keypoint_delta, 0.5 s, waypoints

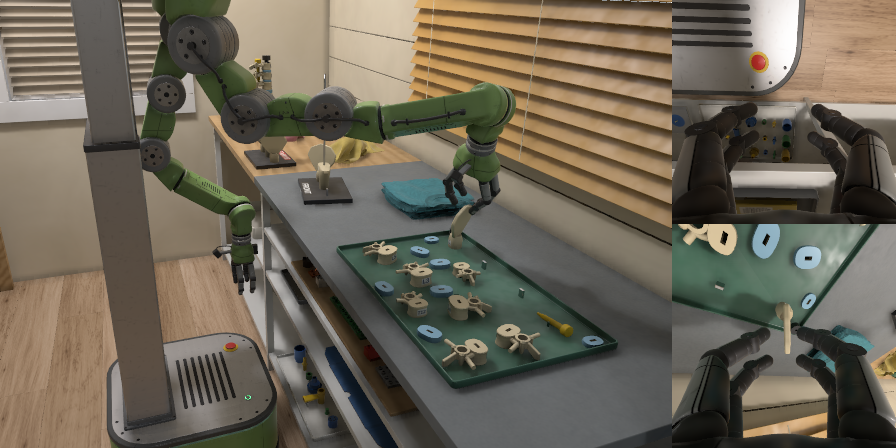R 301 432 1179, 2 91 41, -76 -25 59, 29, tips 19 -22 147, 18 22 147, -18 22 147, -18 -22 147. L -281 883 1593, 0 100 0, -35 0 94, 59, tips 18 38 146, 18 -38 147, -18 -38 146, -18 38 147. Base. Camera 1320, 1 39 92, 100 -2 0

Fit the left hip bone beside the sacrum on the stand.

R498535521502500500502500500t500501500i500499500m500499500r500501500 L500500500498500504502500496t500500500i500499500m500500500r500500500 B500500500
